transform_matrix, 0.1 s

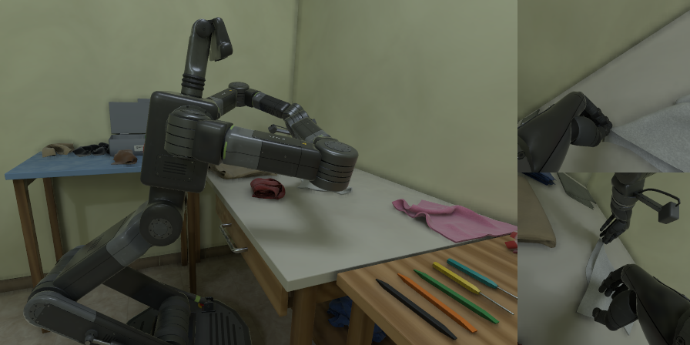R 457 100 866, 9 7 -99, 62 78 11, 29, tips 15 24 124, 21 69 125, 4 68 125, -13 69 122, -27 71 110. L 550 296 865, 0 0 -100, -92 -39 0, 0, tips 14 -45 123, 21 -49 125, 4 -48 125, -13 -47 122, -28 -49 110. Base. Camera 105 -900 1139, 17 95 -26, 99 -17 4
right matrix: -0.783 0.615 0.091 0.457 0.621 0.781 0.068 0.100 -0.029 0.110 -0.994 0.866; gripper: 0.029; thumb: 0.015 0.024 0.124; index: 0.021 0.069 0.125; middle: 0.004 0.068 0.125; ring: -0.013 0.069 0.122; little: -0.027 0.071 0.110
left matrix: 0.395 -0.919 0.002 0.550 -0.919 -0.395 -0.004 0.296 0.005 0.000 -1.000 0.865; gripper: 0.000; thumb: 0.014 -0.045 0.123; index: 0.021 -0.049 0.125; middle: 0.004 -0.048 0.125; ring: -0.013 -0.047 0.122; little: -0.028 -0.049 0.110
base: 0.000 0.000 0.000

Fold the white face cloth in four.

right matrix: -0.871 0.488 0.056 0.456 0.491 0.869 0.064 0.102 -0.018 0.083 -0.996 0.866; index: 0.021 0.069 0.126
left matrix: 0.393 -0.920 0.002 0.550 -0.920 -0.393 -0.004 0.296 0.004 -0.001 -1.000 0.865; thumb: 0.019 -0.073 0.108; index: 0.019 -0.031 0.117; middle: 0.005 -0.040 0.120; little: -0.027 -0.049 0.110
